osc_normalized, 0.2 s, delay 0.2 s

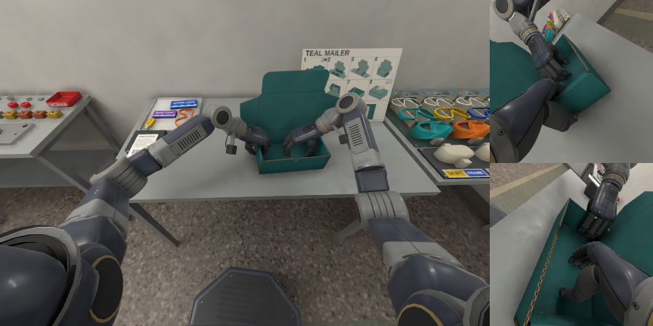R 582 -140 17, 2 1 -100, -3 100 1, 54, tips 14 8 124, 21 77 125, 4 77 125, -12 77 122, -28 80 109. L 564 15 24, 18 -5 -98, -23 97 -9, 10, tips 15 -37 122, 21 -61 124, 5 -62 124, -12 -64 121, -27 -62 109. Base. Head 7 51. Camera 105 12 518, 63 7 -77, 11 -99 0

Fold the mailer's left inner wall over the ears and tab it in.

[0.000, 0.000, 0.000, 0.000, 0.000, 0.000, -0.09, 0.003, 0.022, -0.001, 0.000, 0.000, 0.000, 0.000, 0.000, 0.000, 0.000, 0.000, 0.000, 0.000, 0.000, 0.000, 0.000, 0.000, 0.000, 0.000, 0.000, 0.000, 1.00, 0.002, -0.019, -0.009, -0.001, 0.010, -0.004, 0.000, 0.017, -0.005, 0.000, 0.010, -0.003, 0.000, 0.010, -0.003, 0.000, 0.000, 0.000, 0.000, 0.000]
